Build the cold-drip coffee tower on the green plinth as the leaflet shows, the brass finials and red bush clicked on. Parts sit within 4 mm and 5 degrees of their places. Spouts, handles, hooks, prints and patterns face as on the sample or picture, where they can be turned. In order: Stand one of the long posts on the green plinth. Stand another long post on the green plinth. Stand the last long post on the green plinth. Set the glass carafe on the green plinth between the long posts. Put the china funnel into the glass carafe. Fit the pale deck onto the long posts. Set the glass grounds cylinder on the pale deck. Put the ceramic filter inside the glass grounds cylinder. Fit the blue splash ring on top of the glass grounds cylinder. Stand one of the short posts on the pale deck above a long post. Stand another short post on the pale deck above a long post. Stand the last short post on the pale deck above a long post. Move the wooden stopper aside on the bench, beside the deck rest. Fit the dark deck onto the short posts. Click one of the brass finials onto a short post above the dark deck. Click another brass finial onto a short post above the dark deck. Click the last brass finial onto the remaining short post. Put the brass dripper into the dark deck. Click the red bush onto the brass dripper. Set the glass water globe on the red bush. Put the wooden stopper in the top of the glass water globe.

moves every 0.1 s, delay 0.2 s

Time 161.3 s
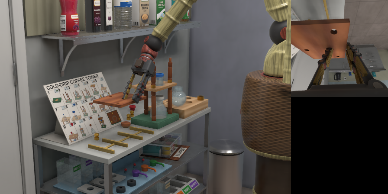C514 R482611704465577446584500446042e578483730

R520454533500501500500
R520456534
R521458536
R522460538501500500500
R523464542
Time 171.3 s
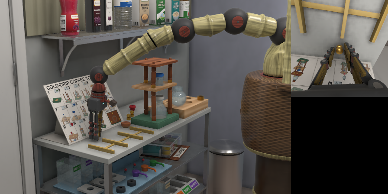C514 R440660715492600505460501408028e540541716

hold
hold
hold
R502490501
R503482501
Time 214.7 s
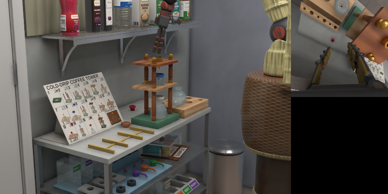C514 R512578826474597500500500400053e600458763

R494557509501502505500
R488557506501502504500
R483556504501502503500
R478554504
R474552504
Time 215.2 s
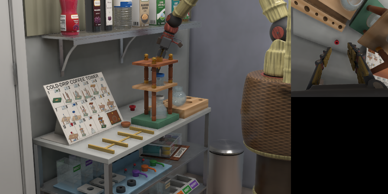C514 R510607834465594502495500400053e594472775

R470550504
R467548505501501500500
R465546505
R465543506500501500500
R468538505500500499500
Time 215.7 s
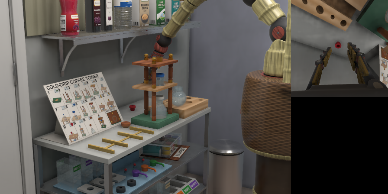C514 R495633838465594503494500400053e580494783

R476528504
R485517502
R493506500
hold
hold
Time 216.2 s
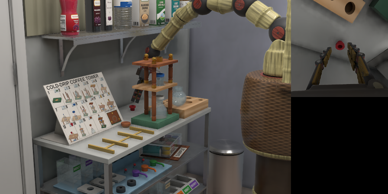C514 R483648841466594502494500400053e570515787

hold
hold
hold
R500498498
R500498497
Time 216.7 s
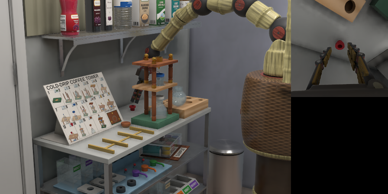C514 R482649841466594503494500400053e570516787

hold
hold
hold
R499502500
R498506500
R496513500
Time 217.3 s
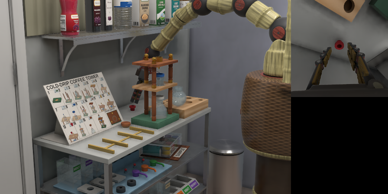C514 R482649840466594503494500400053e570516786

R494516500
R495515499
R497509500501500500474
R499503500
R500500499
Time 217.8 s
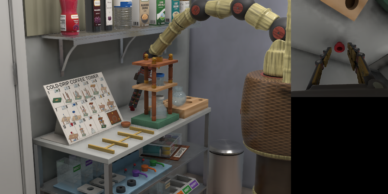C514 R480656841466594502494500400053e568523787

hold
hold
hold
hold
hold
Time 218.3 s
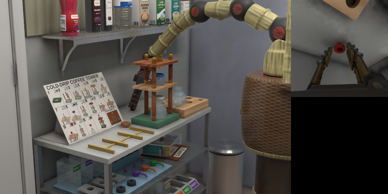C514 R479657841466594503494501400044e567524787

hold
hold
hold
R502498499500500500490
hold
